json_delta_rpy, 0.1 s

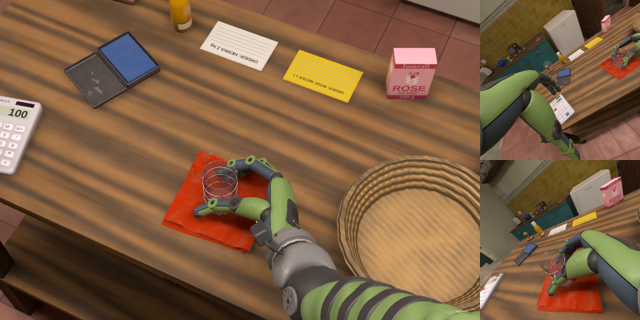R 672 113 734, 0 88 -48, 100 0 0, 50, tips 15 10 147, 24 73 144, 6 77 144. L 500 389 904, 0 0 -100, -100 0 0, 118, tips 15 27 141, 23 -110 144, 6 -110 144. Camera 254 -178 1637, 46 27 -85, 48 -88 -2

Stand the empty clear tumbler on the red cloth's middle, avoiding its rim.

{"right": {"grip": 0.32, "thumb": {"thumb_x": -0.4, "thumb_y": -4.6, "thumb_z": -0.5}, "index": {"index_x": 0.5, "index_y": 4.6, "index_z": 1.0}, "middle": {"middle_x": 0.0, "middle_y": 3.1, "middle_z": 0.5}}}
